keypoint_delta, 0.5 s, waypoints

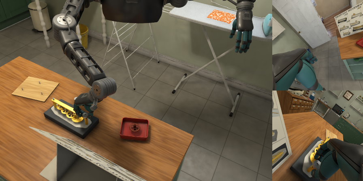R -203 803 695, 0 100 0, -91 0 41, 30, tips 15 25 124, 24 70 125, 6 70 125, -10 40 65. L 452 528 895, 0 100 0, 3 0 100, 96, tips 15 12 123, 21 -106 124, 4 -106 125, -13 -107 122. Base. Camera 906, 2 68 73, 100 -3 0

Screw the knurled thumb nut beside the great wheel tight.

R500501501493499559507499441t500500500i500500500m500500500r500500500 L500500500 B500500500
